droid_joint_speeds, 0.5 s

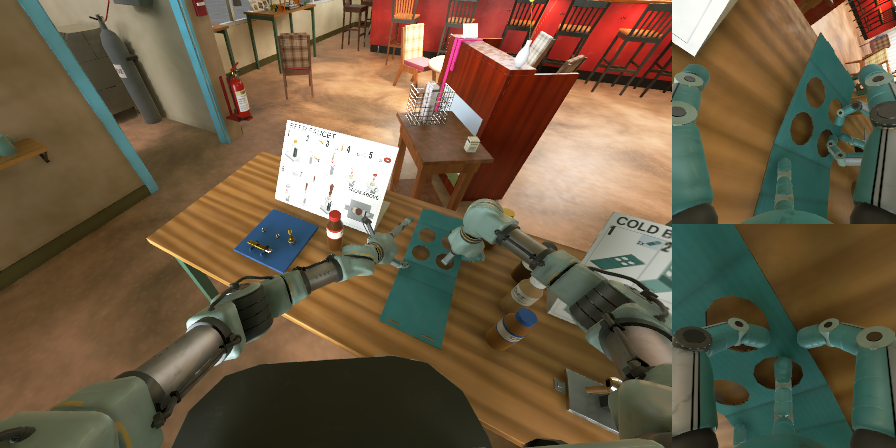R joints 44 46 -52 76 74 -90 -130, 565 -417 869, 22 -14 -97, -97 -2 -22, 29, tips 0 -23 133, 19 11 132, -19 10 132. L joints 48 -5 -77 59 16 -31 -136, 605 -226 907, 62 -62 -49, 26 -42 87, 142, tips 0 82 147, 71 -41 147, -70 -40 147. Torso joints 499. Base. Camera 106 -7 1534, 68 -4 -73, -6 -100 0

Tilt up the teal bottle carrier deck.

[-0.33, 0.13, -0.03, 0.65, -0.99, 0.07, 0.65, 0.90, 0.000, 0.001, -0.001, 0.000, 0.000, 0.001, 0.001, 0.001, 0.001, 0.00, 0.00, 0.00, 0.00, 0.00, 0.00, 0.00, 0.00, 0.000, 0.000, 0.000, 0.000, 0.000, 0.000, -0.002, -0.002, -0.001, 0.000, 0.000, 0.000, 0.000]
